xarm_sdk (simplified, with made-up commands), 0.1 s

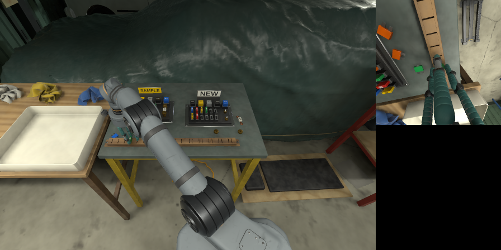R 554 447 45, 1 0 -100, -86 -51 -1, 35. Base. Head 0 49. Camera 18 169 755, 66 0 -75, 0 -100 0
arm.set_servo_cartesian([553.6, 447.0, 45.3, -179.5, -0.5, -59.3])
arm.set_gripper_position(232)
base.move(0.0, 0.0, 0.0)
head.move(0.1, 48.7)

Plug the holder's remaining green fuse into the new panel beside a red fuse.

arm.set_servo_cartesian([553.6, 447.0, 67.3, -179.4, -0.5, -59.2])
arm.set_gripper_position(167)
base.move(0.0, 0.2, 0.0)
